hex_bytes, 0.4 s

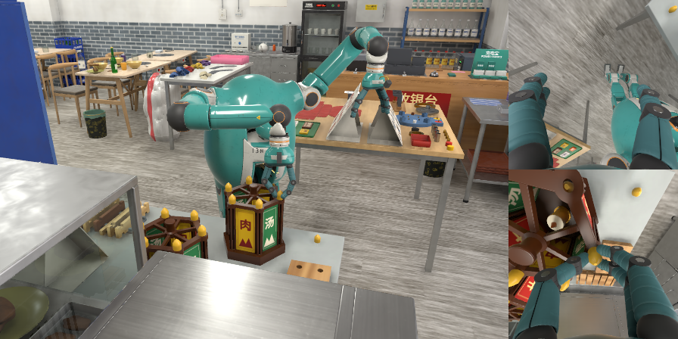R 78 546 1099, 2 98 -19, 100 -3 -6, 8, tips 0 -13 144, 12 13 146, -12 12 146. L 433 387 1464, 0 100 0, -92 0 -40, 126, tips 0 75 145, 12 -74 147, -12 -74 147. Base. Camera 756, 0 39 92, 100 0 0

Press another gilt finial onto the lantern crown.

7E9808772800800800FFF800800800800800800800800800800800800800800800000800800800800800800800800800800800800
